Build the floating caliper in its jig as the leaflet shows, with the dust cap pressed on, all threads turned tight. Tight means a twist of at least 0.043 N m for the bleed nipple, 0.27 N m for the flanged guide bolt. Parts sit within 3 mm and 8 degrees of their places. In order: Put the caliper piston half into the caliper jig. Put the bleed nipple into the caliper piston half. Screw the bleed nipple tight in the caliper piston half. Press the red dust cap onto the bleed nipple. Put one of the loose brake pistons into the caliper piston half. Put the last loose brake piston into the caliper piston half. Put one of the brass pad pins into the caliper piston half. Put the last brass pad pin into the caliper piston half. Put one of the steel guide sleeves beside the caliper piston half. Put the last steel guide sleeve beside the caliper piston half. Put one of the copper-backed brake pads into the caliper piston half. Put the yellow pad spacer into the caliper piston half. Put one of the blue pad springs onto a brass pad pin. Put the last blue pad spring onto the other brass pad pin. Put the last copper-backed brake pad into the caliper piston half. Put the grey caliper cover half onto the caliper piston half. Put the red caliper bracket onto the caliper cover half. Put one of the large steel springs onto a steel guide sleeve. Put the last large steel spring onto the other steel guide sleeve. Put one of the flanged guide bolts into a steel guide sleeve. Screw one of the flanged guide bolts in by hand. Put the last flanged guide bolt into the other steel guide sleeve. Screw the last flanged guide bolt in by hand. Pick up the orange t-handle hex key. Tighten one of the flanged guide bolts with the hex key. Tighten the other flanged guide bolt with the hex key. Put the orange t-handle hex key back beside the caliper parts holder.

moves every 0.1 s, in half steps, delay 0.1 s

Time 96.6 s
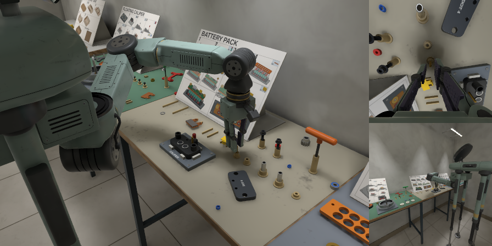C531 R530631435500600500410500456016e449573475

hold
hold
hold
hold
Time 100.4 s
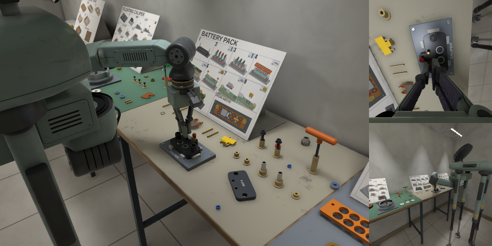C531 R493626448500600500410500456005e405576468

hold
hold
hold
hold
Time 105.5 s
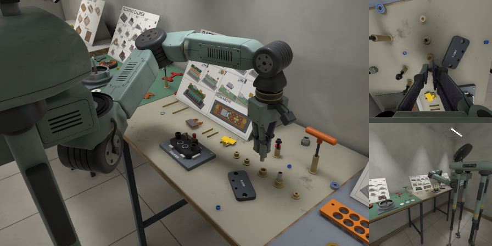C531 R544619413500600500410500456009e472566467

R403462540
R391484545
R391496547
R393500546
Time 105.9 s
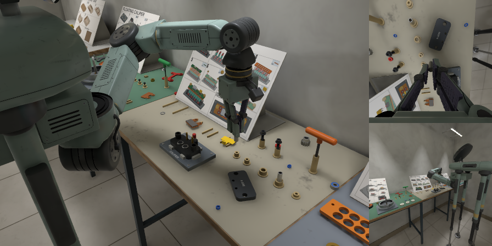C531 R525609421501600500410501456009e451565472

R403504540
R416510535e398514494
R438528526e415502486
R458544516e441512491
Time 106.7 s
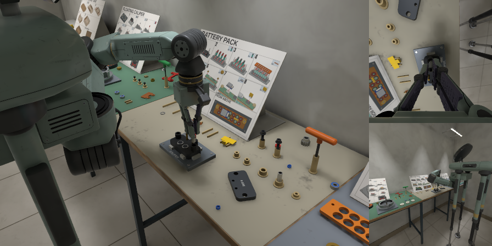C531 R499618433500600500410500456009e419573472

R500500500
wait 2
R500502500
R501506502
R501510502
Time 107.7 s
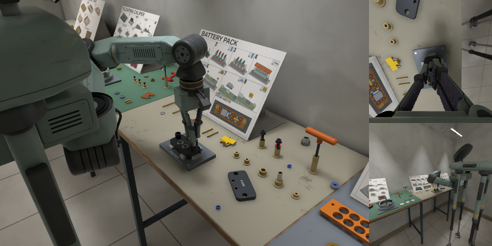C531 R499620433500600500410500456009e419574473

R500510500
hold
hold
R500500500
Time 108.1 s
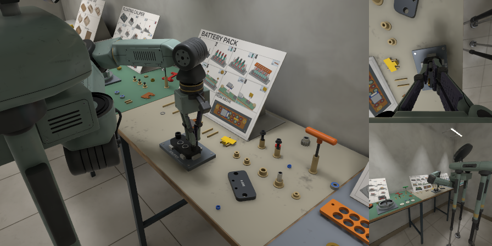C531 R499622433500600500410500456009e419575473

hold
R500500500500500500510
R500500500500500500509
hold
hold
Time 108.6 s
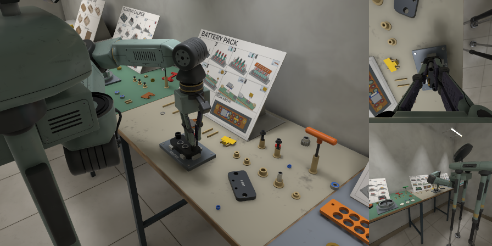C531 R499622433500600500410500456017e419575473

hold
hold
R500482500
R503464498500500500508
R517454490
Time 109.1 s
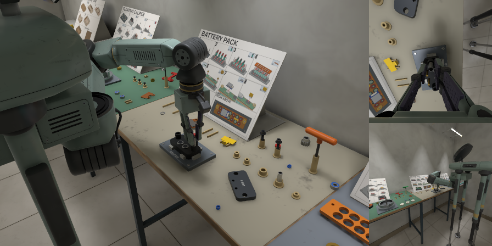C531 R499621433500600500410500456018e419574473

R536456478
R559472466
R576490459
R588498452
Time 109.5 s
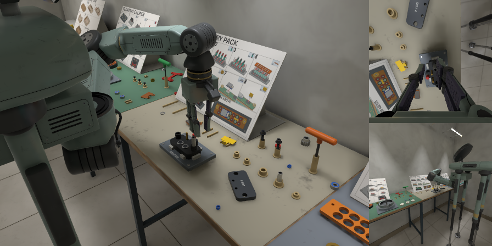C531 R506613428500600500410500456026e429567472

R596500446
R600500444e624492485
R600500444e626512484
R600502444e620510474
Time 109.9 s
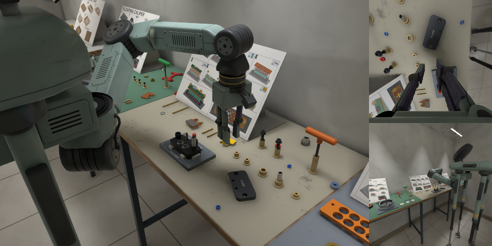C531 R526612417499600500410500456026e454562470

R596504446
R587510450
R573520458
R553538472
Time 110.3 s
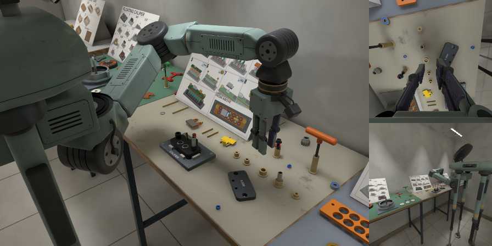C531 R546613405499600500410499456026e478562463

R534550482
R515546493
R503532498
R500518500
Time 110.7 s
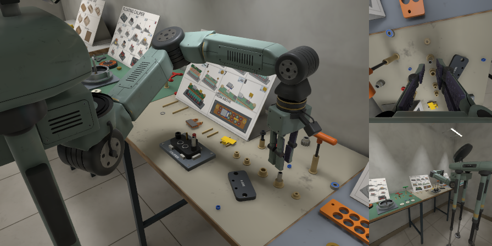C531 R554622401499600500410500456026e486566460

hold
hold
hold
R499516503
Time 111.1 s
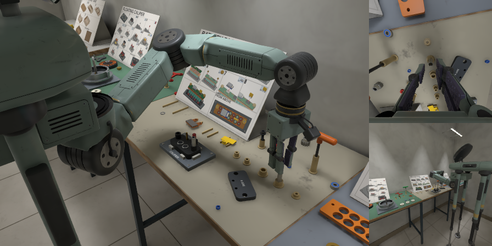C531 R554624401500600500410500456026e486567460

R501534502
R501538502
R500532500
R500518500
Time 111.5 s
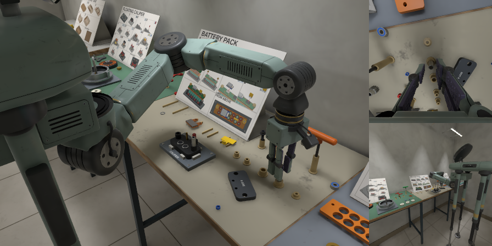C531 R555630401500600500410500456026e487569461

R500506500
hold
R500500500500500500481
hold
hold
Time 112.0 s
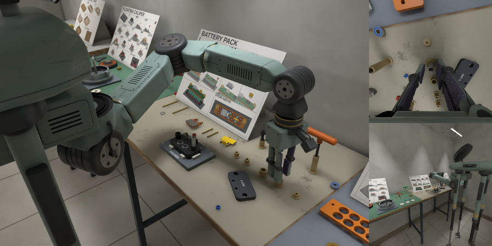C531 R555632401500600500410500456025e487570461

hold
hold
hold
R500500500500500500496
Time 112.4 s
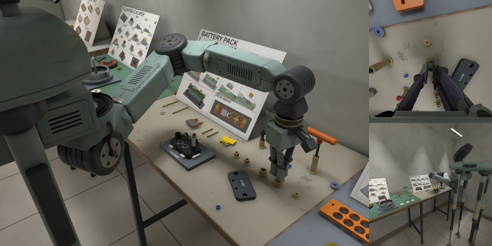C531 R555632401500600500410500456010e487570461

hold
hold
hold
hold
R500480500
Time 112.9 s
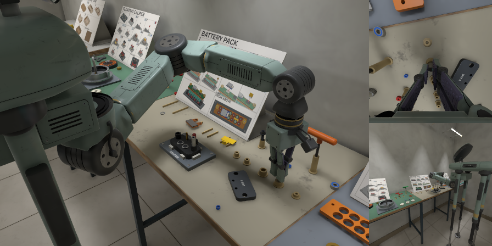C531 R555632401500600500410500456009e487570461

R498456501
R491428505
R482408513
R463404527
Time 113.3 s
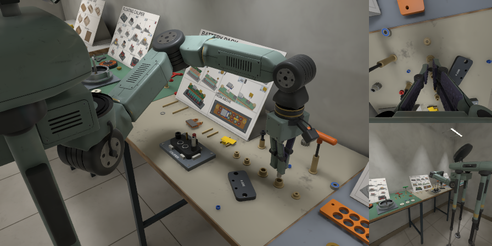C531 R554623402500600500410500456009e485567460

R441414541
R419440556
R407466566
R401488572
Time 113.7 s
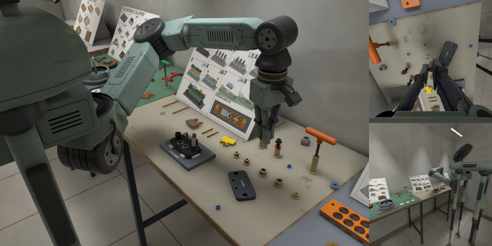C531 R542606410501600500410501456009e471560464

R399498573
R396502572
R398502571
R399502573e368516503
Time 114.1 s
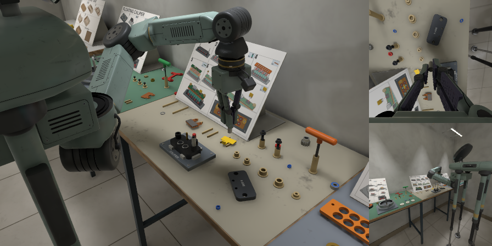C531 R521604425501600500410501456009e447565472

R399502573e364510489
R402502566e368504475
R409506562e376502465
R424514556e392492458
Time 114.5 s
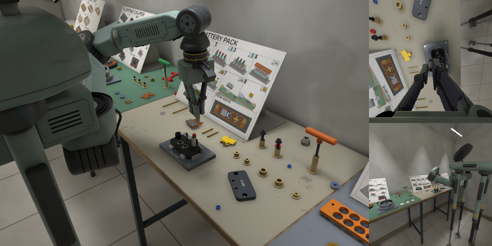C531 R500604440501600500410501456009e418568470

R438528545e414502463
R462548526e449520482
R484560512e476532498
R496554505e490526503
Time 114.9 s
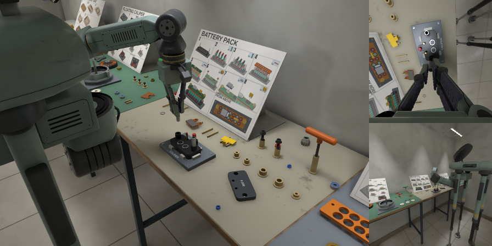C531 R487610449500600500410500456009e400570464

R500536500
R500516500
hold
R500500500
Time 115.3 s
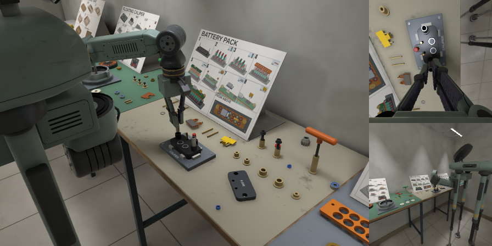C531 R487618450500600500410500456009e399574464

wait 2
R500502500
R500506500
R500510500
R500510500
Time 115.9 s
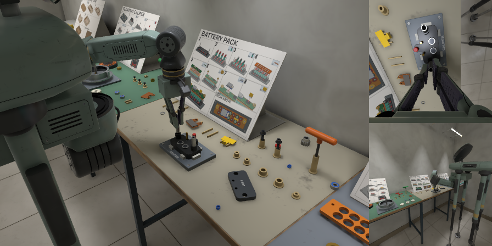C531 R487619450500600500410500456009e399574464

R500510500
R499510498
R500512500
R500510500
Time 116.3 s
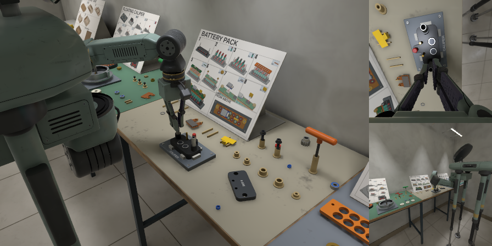C531 R486621450500600500410500456009e399575465

R500506500
hold
hold
R500500500500500500510
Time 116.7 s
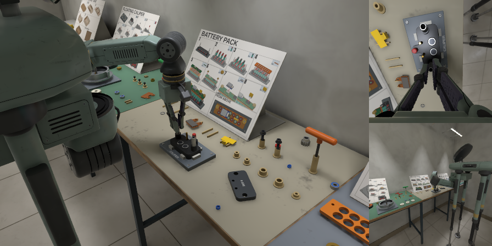C531 R487622450500600500410500456009e399576465

R500500500500500500509
hold
hold
hold
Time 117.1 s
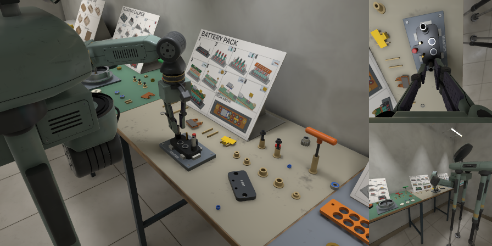C531 R487622450500600500410500456018e399576465

hold
R500484500
R501466502500500500540
R507454512
R517454527
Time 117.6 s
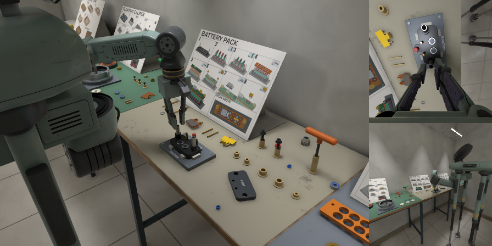C531 R487618450500600500410500456021e399574464

R527468549498498501500
R535490565498496501500
R540504578500496500500
R545514585502496499500
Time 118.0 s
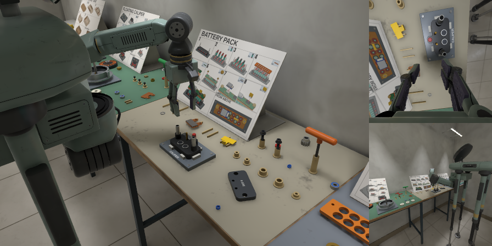C531 R493612461499600499411499454054e404572466

R542534577502496499500
R532554560
R519564540
R510562520
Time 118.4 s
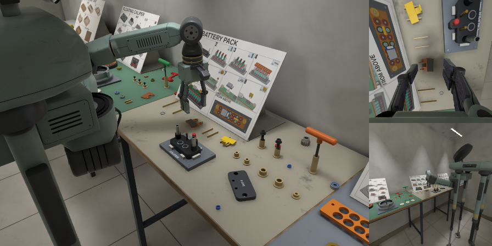C531 R501621476499600499412499452058e412575471

R504548507502498499500
R501532502
R500516500
hold
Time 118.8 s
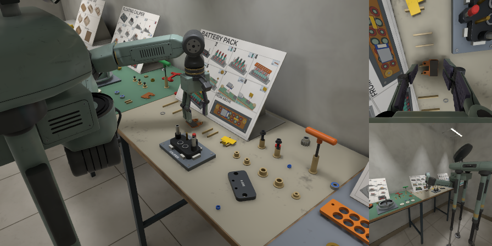C531 R502630478500600499412500452058e412581472

hold
hold
R502516499
R502534499
R502538499
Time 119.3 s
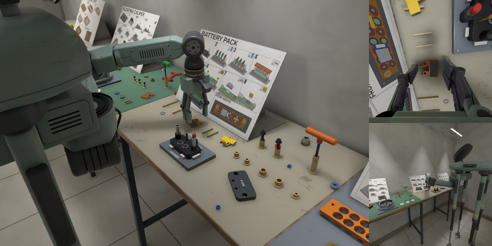C531 R502631478500600500412500452058e412581472

R500532500
R500518500
hold
hold
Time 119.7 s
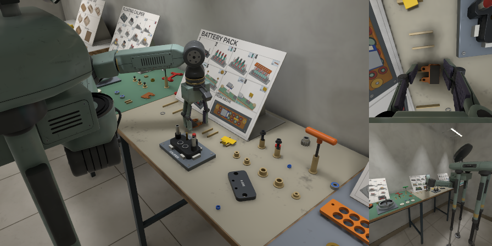C531 R502638478500600499412500452058e412585473

R500500500502500499478
hold
hold
hold
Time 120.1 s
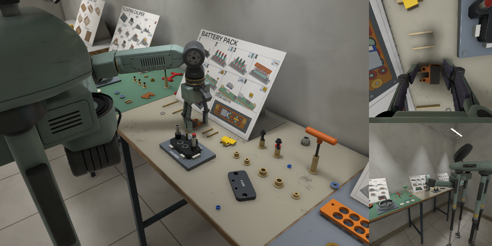C531 R502638478500600500412500452054e412585473

hold
hold
hold
hold
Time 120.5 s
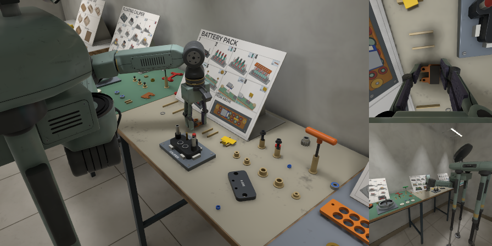C531 R502638478500600500412500452045e412585473

hold
hold
R500478500
R498454497
R498424485
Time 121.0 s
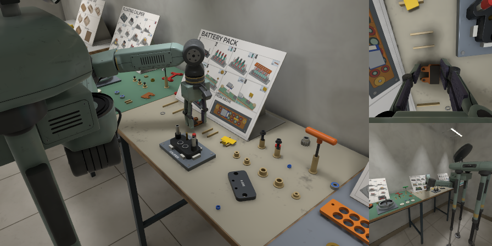C531 R502635478501600500412501452045e412584472

R495404468499498503500
R490406438499494503500
R486424411500492500500
R481452392500490500500
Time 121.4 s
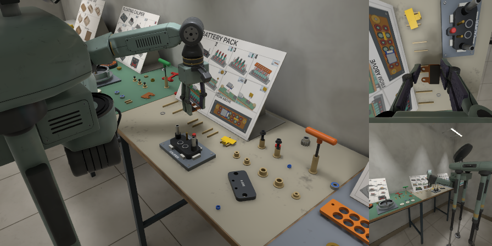C531 R500616468500600501414500449045e412574470

R482478385498490501500
R483496391498490501500e494470487
R484510404498492501500e497476490
R488534435496494500500e499496498
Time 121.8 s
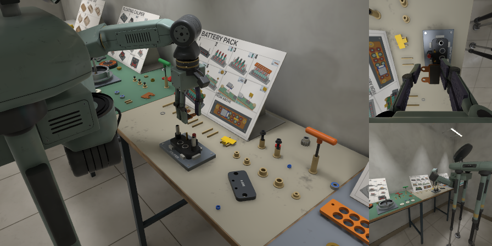C531 R496612445500600502418501443045e410566467

R492556460
R496554481
R500538493
R501520497
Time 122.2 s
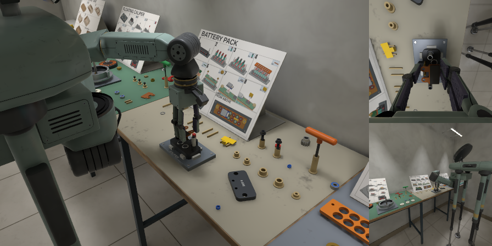C531 R495621437500600500419500442045e410567467

hold
hold
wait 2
R499502503499498498500
R499504503496498498500
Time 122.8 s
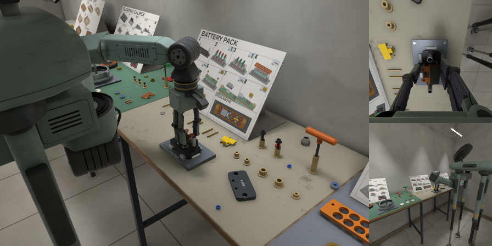C531 R495623437500600500419500442045e410568468

R498506501496500498500
R498506501
R500506500
R500506500
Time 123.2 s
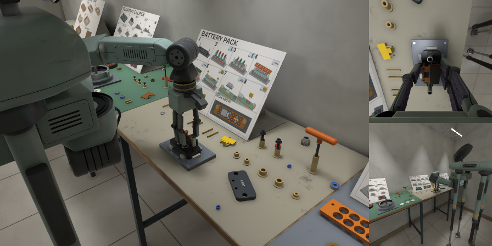C531 R495624437501600498419500441045e408570468

R500510500
R500514500
R500516500
R500516500
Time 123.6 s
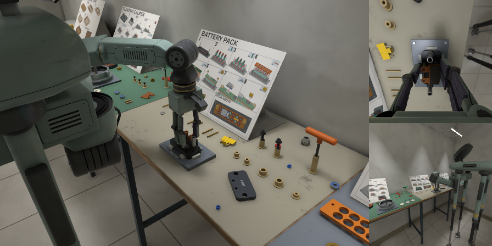C531 R495625437502600498419500441045e408570468

R500516500
R500514500
R500512500500500500490
R499510498
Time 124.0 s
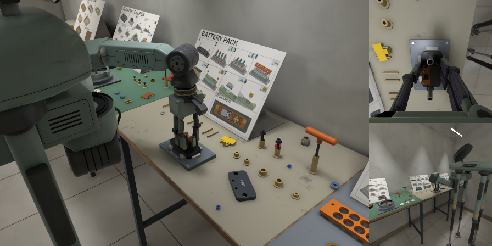C531 R495628437501600498419500441044e409571468

R500510500
R500508500
hold
hold
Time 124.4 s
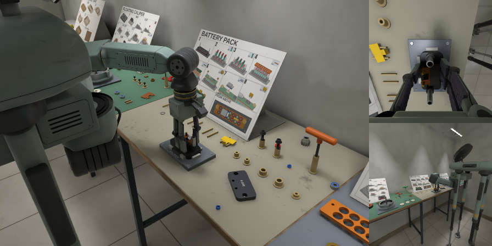C531 R495631437501600498419500441044e409572469

hold
R500500500500500500510
R500500500500500500508
hold
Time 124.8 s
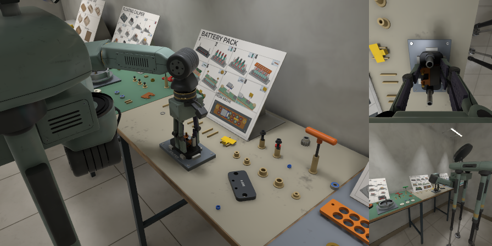C531 R495631437501600498419500441047e408572469

hold
hold
hold
R500480500
R500458500
